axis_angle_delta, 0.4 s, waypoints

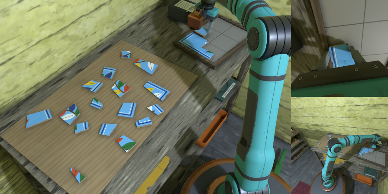R 678 -461 50, 0 0 -100, -99 -13 0, 64. Camera 51 563 856, 47 -46 -76, -70 -72 0

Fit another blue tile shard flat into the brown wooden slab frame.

position: 0.0 0.2 0.0; gripper: 5.9
